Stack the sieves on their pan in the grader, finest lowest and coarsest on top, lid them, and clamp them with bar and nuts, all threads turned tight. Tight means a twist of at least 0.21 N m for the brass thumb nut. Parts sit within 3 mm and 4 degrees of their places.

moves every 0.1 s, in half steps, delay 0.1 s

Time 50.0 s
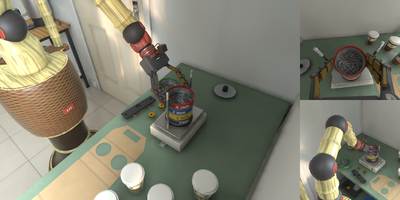C543 R513625381553567448430500428105e408499428

hold
hold
hold
R486482509
R474468523500500500508
R460454539
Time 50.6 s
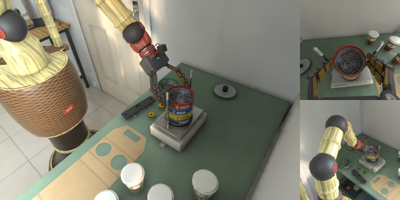C543 R512623382553567448430500428110e405496429

R453456552
R460478569
R472506582
R481532590
R485544594
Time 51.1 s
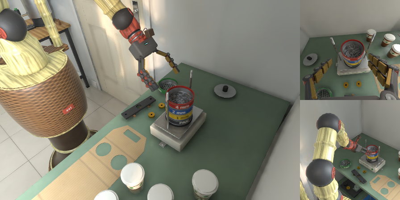C543 R503617397554567448430500428118e399491435

R485550594
R488550594
R490552593
R490552593
R491552591
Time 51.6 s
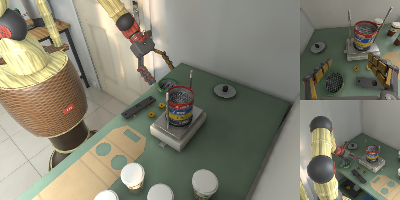C543 R501631422553567448430500429118e405499447

R489552590
R489550584
R492544576
R492534560
R495522544
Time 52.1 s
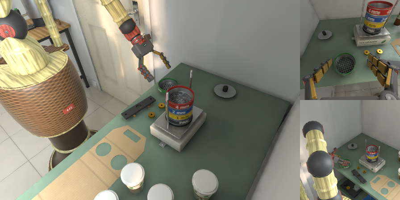C543 R499645445553567448430500429118e412509461

R496510523
R496502507
hold
hold
R507506493
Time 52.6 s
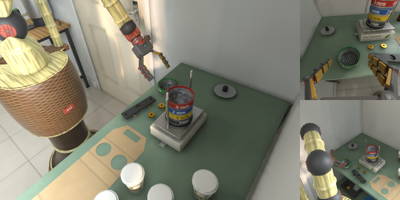C543 R499649451553567448430500428118e413512465

R518516486
R527530479
R530538476
R523542477
R513538482
